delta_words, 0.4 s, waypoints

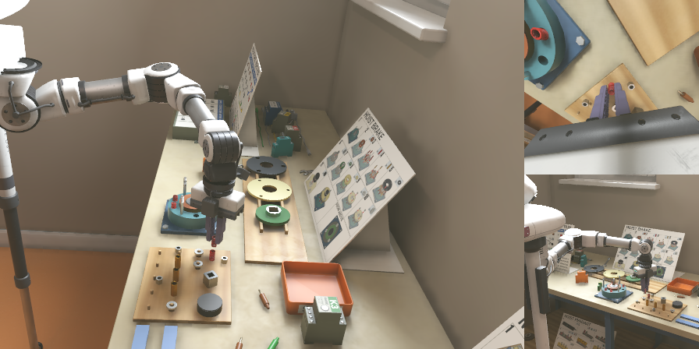R -40 628 904, 0 100 -1, 92 0 -39, 12. Base. Camera 684, 5 45 89, 99 -11 0

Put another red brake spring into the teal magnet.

R left 13 up 78 away 40 ccw 5 close 3 B500500500
